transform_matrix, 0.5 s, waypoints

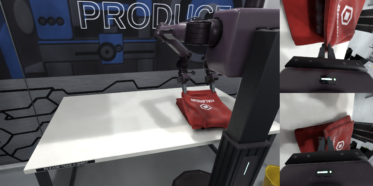R 367 -113 947, -50 0 -87, -87 0 50, 7. L 369 107 947, -50 0 -86, -86 0 50, 8. Base. Camera -615 569 1400, 91 -12 -41, -13 -99 1
right matrix: 0.001 -0.865 -0.501 0.367 -1.000 -0.002 0.001 -0.113 -0.002 0.501 -0.865 0.947; gripper: 0.007
left matrix: 0.003 -0.864 -0.503 0.369 -1.000 -0.002 -0.001 0.107 0.000 0.503 -0.864 0.947; gripper: 0.008
base: 0.000 0.000 0.000

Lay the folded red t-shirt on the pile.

right matrix: 0.001 -0.841 -0.540 0.386 -1.000 0.000 -0.001 -0.113 0.001 0.540 -0.841 0.927; gripper: 0.006
left matrix: 0.002 -0.844 -0.537 0.387 -1.000 -0.002 -0.001 0.107 -0.001 0.537 -0.844 0.927; gripper: 0.006
